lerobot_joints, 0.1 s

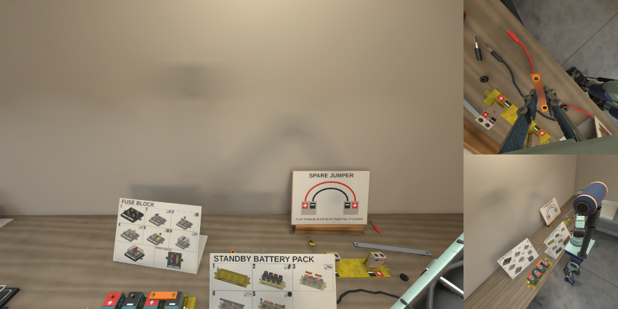R joints 65 40 -3 99 3 40 -130, 234 -472 136, 1 -1 -100, -87 48 -1, 19. Torso joints 450. Base. Camera 11 135 798, 90 0 -44, 0 -100 0
{"j1.pos": 64.9, "j2.pos": 40.0, "j3.pos": -2.6, "j4.pos": 99.3, "j5.pos": 3.1, "j6.pos": 40.3, "j7.pos": -130.2, "grip.pos": 14, "t1.pos": 450.1, "forward.pos": 0.0, "left.pos": 0.0, "turn_left.pos": 0.0}

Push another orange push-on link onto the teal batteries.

{"j1.pos": 60.1, "j2.pos": 35.7, "j3.pos": -2.3, "j4.pos": 104.0, "j5.pos": 2.6, "j6.pos": 40.4, "j7.pos": -126.2, "grip.pos": 7, "t1.pos": 450.0, "forward.pos": -0.1, "left.pos": -0.2, "turn_left.pos": 0.0}
